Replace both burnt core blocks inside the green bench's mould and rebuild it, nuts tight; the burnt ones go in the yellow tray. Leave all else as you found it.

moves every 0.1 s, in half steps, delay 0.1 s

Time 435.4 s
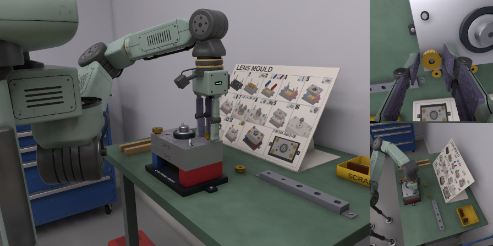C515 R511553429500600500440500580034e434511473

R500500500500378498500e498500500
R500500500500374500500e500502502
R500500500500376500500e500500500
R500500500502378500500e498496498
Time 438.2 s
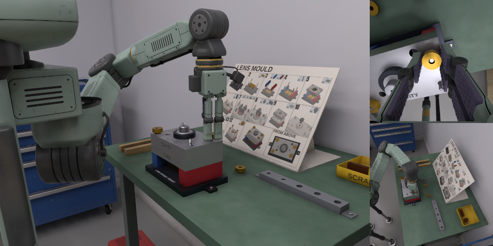C515 R511553429500600501505501400026e441521478

R500500500498624500500e500504502
R500500500498626500500e500504502
R500500500498624500500e500504502
R500500500498624500500e500502500
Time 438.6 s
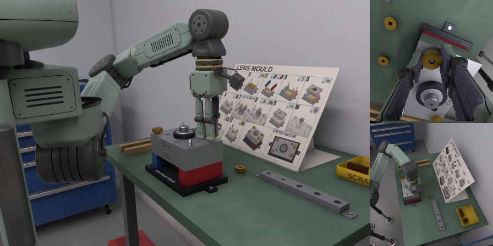C515 R511553429500600500425500434026e441522478

R500500500498626500500e498498498
R500500500500626500500e498496498
R500500500500624500500e500498500
R500500500500624500500e502500500
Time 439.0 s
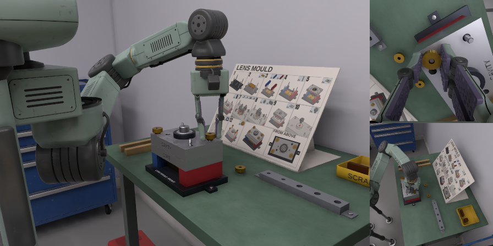C515 R511553429500600500402500518026e440521478

R500500500500624500500e502502500
R500500500500624500500e504502500
R500500500500626500500e502500500
R500500500500626500500e500498500
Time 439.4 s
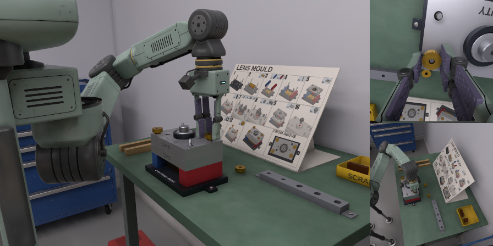C515 R511553429500600500453500588026e441522478

R500500500500624500500e504502500
R502500500500620500500e512516505
R502500500500586500500
R502500500500536500500
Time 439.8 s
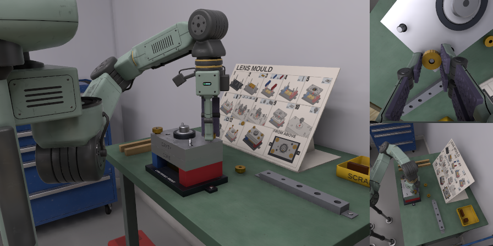C515 R510553429500600500529500596026e443524479

hold
hold
R502500500500498500510
R502500500500498500508
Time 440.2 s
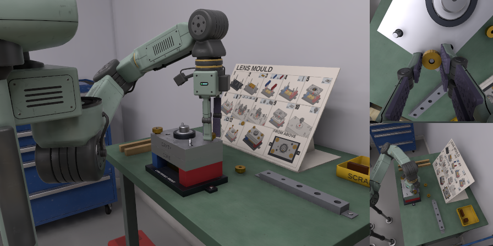C515 R511553429500600500533500594027e443525479

hold
hold
R500500500500496500500
R500500500500460500500
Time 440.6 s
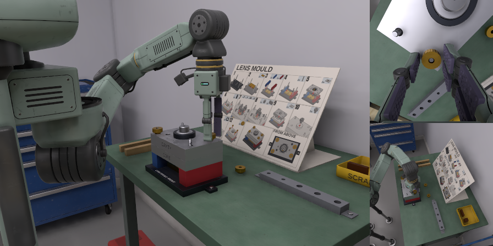C515 R511553429500600500532500595034e443525479

R500500500500412500500e461446481
R498498500500382500500
R498500500500376500500
R500500502500376498500e474460478
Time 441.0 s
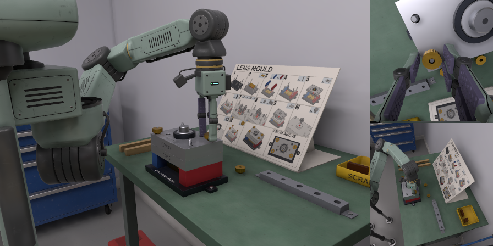C515 R511553428500600500460500592034e435512474

R500500502500374500500e489486493
R500500500500376500500e500500500
R500500500500374500500e500502500
R500500500502374500500e500500500
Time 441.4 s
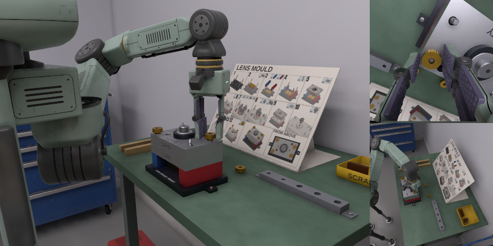C515 R511553429500600500403500525034e434511473

R500500500500376500500e500500500
R500500500500376500500e500500500
R500500500500378500500e502506504
R500500500502378500500e504506504
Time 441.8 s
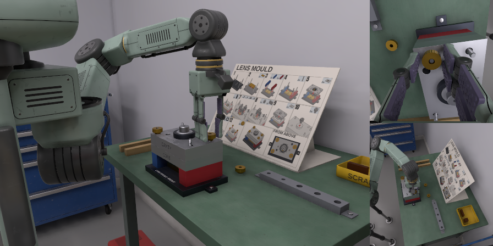C515 R511553429500600500420500439034e434511473

R500500500502378500500e500500500
R500500500500374500500e498496496
R500500500500376500500e496494496
R500500500500376500500e498496498
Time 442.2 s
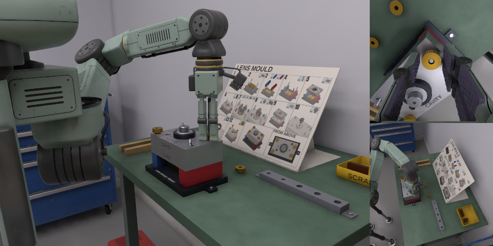C515 R511553429500600500497500400034e434510472

R500500500500376500500e502502502
R500500500500376500500e502506504
R500500500502376500500e502504502
R500500500502374500500e502502500
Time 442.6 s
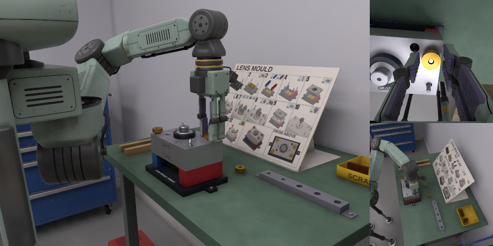C515 R511553429500600500577500436034e434511473

R500500500500380500489e502502502
R500500500500414500500e504506504
hold
R500500500500492500500
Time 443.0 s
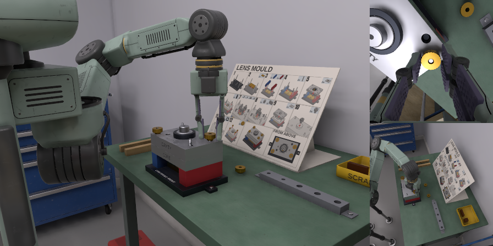C515 R511553429500600500600500490027e434511473

R502500500500500500494
hold
R502500500500504500500
R502500500500540500500
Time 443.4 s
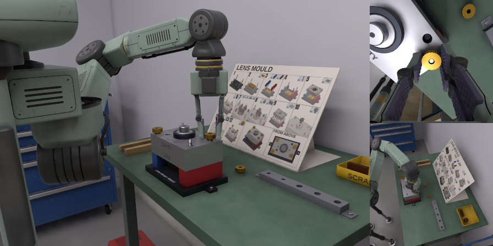C515 R511553429500600500599500490026e434511473

R502500498500588500500
R502500500498620500500e536558527
R502500500498628500500e523536516
R500500500498628500500e508514505
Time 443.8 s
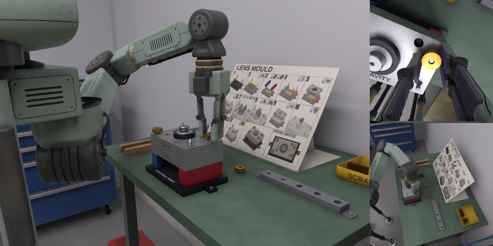C515 R511553429500600500568500426026e440520477

R500500498498628500500e502506502
R500500498498628500500e500502500
R500500500498624500500e498500500
R500500500498624500500e498500500
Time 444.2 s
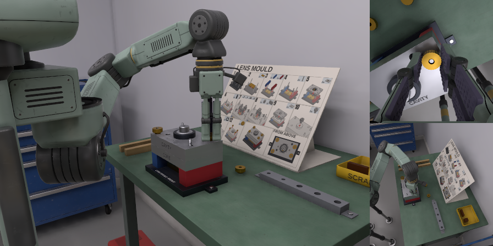C515 R511554429500600501484500401026e440520477

R500500500498626500500e498500500
R500500500498624500500e498500500
R500500500498626500500e500502500
R500500500498624500500e502504502
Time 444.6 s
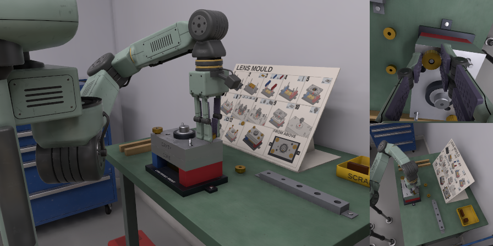C515 R511554429500600500412500453026e440521477

R500500500500622500500e504504502
R500500500500622500500e502500500
R500500500500626500500e500498498
R500500500500624500500e498496498
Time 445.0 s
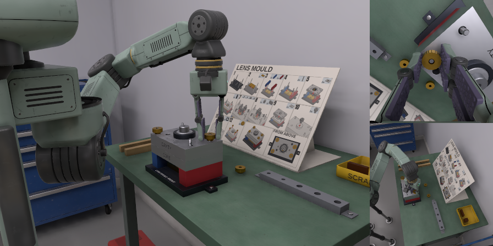C515 R511554429500600500408500539026e440521478

R500500500500624500500e500496498
R502500500500624500500e506508504
R502500500500624500500e508510503
R502500500500626500500e506506502
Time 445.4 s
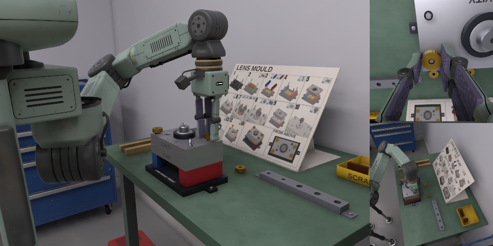C515 R511554429500600500473500596026e441522478

R502500500500622500500e519524509
R502500500500586500500
hold
R502500500500508500500
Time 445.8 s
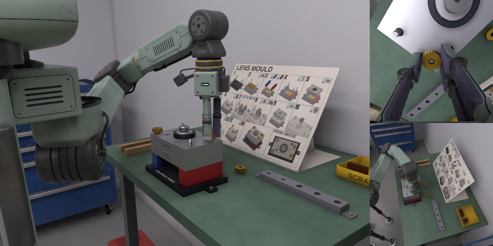C515 R510554429500600500532500595026e444526479

hold
hold
R500500500500500500500
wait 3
R500500500500500500510
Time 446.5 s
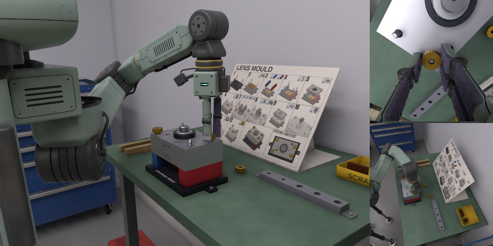C515 R510554429500600500534500594026e444526479

R500500500500500500508
hold
hold
R500500500500498500500
